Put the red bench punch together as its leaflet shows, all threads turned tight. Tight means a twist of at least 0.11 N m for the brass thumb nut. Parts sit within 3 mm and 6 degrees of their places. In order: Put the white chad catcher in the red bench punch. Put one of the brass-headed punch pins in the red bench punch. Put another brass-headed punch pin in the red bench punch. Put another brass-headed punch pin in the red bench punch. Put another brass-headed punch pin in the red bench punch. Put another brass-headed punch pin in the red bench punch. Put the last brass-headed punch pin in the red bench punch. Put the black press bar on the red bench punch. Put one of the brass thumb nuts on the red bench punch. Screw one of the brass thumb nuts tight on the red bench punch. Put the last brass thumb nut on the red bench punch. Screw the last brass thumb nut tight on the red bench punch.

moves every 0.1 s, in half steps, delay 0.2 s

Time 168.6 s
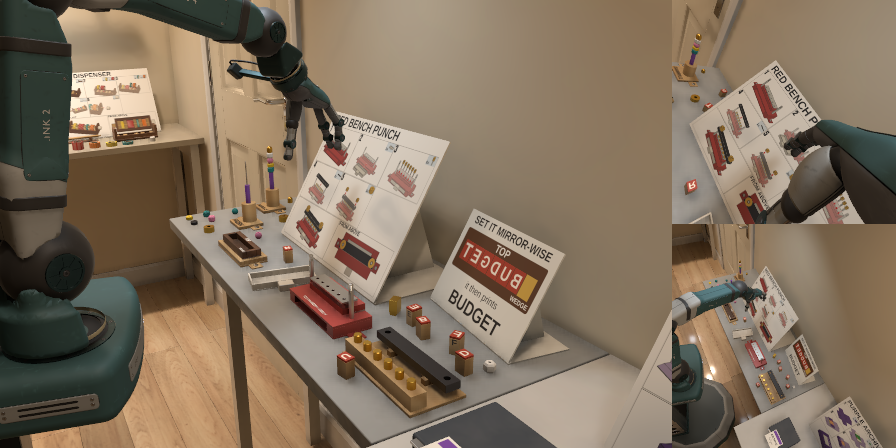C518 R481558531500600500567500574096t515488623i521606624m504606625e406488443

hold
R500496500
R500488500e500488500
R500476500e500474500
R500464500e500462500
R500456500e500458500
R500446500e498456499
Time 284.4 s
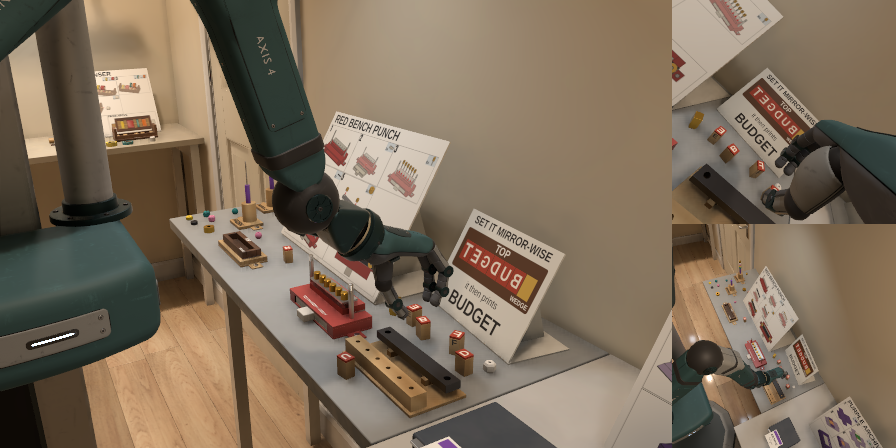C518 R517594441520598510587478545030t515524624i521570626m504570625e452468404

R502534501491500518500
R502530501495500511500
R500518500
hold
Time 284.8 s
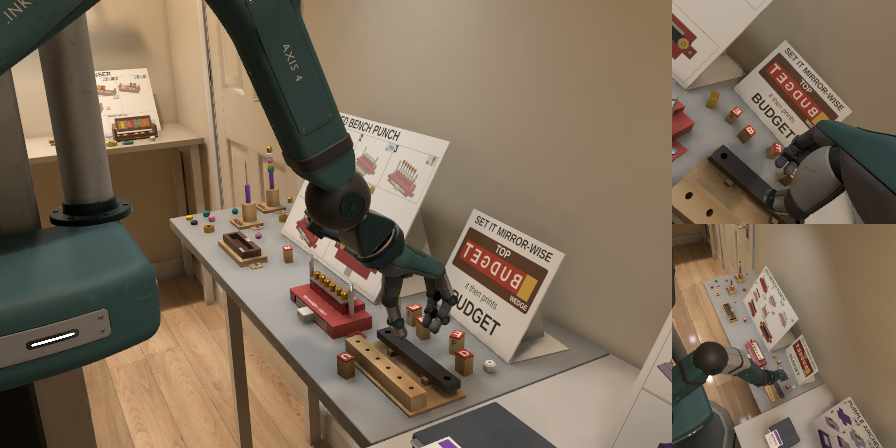C518 R517602440502600500589498546030t515524624i521570626m504570625e456472405

hold
R500500500
R500502500
R500510500
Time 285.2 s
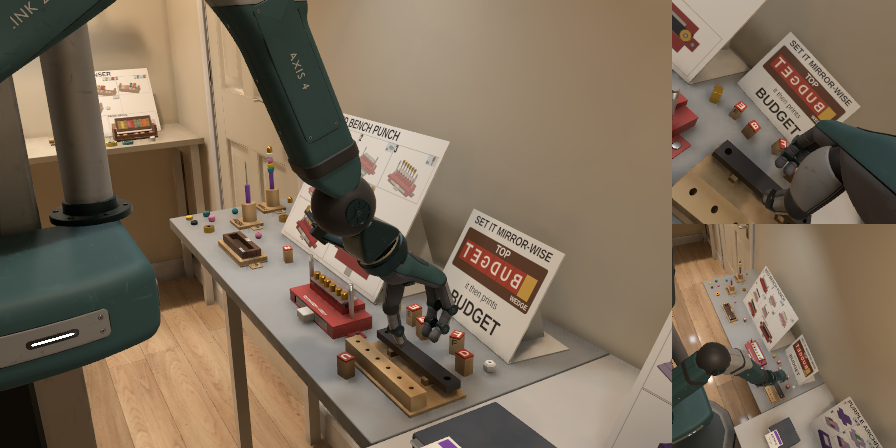C518 R517604440500600500589500546030t515524624i521570626m504570625e457474406

R500520500498498499500
R500526500
R502526501
R502522501
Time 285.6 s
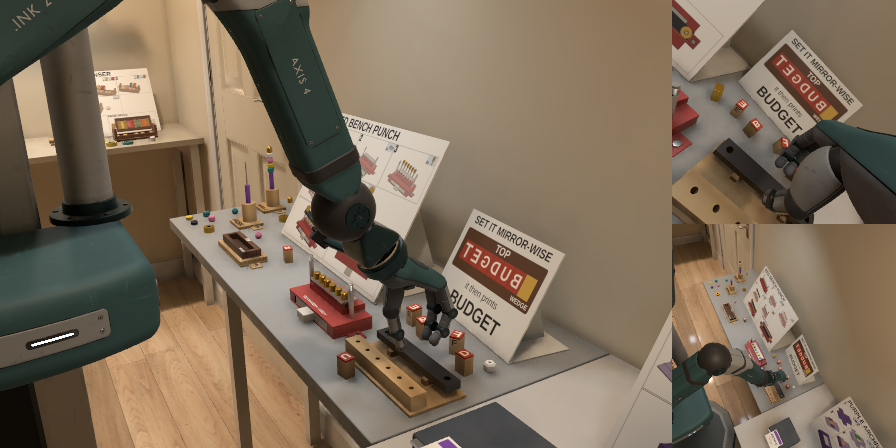C518 R517606440500600499589500546030t515524624i521570626m504570625e458475406

R504516501
R502508501
hold
R500500500
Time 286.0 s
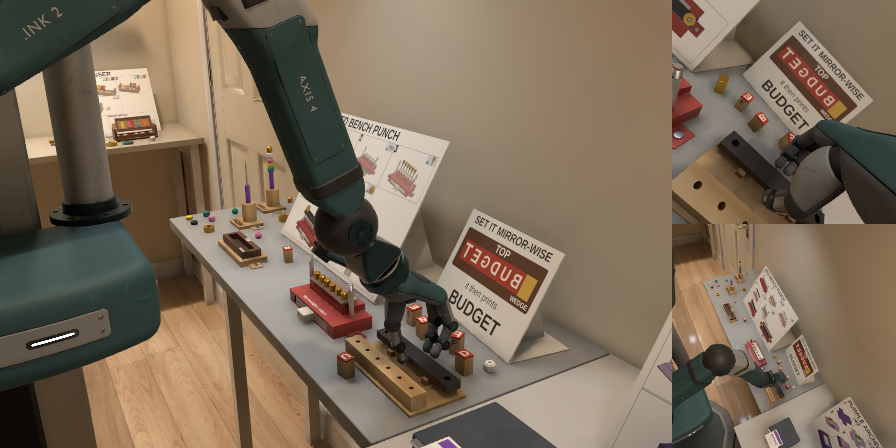C518 R518611441500600499589500546030t515524624i521570626m504570625e460479407

Rt500505500i500494500m500496500
hold
Ri500494500m500496500
Rt500504500i500494500m500496500
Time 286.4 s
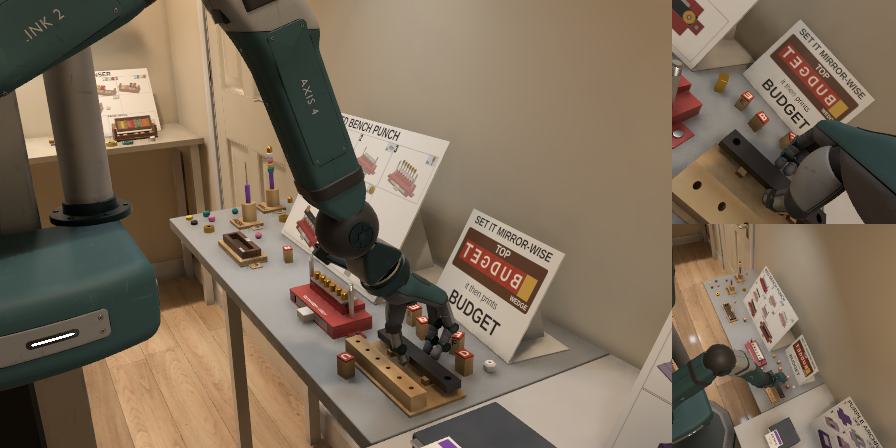C518 R518612441500600499589500546027t515526624i521567626m504568625e461479408

Rt500499500i500499499m500496500
Rm500496500
Rt500502499i500497499m500501500
Rt501510498i500492499m500500499
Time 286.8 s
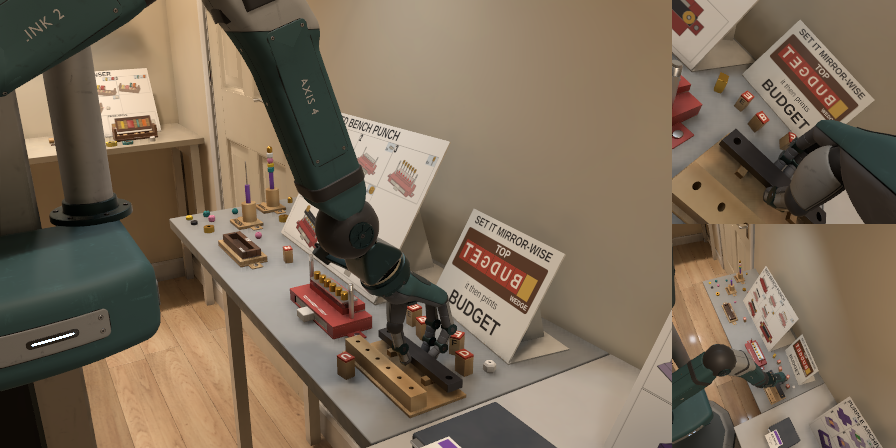C518 R518611441500600499589500546022t515527625i521564626m504564625e461479408

Rt501517496i500488498m500498499
Rt502520494i499486496m500494498
Ri499486495
hold
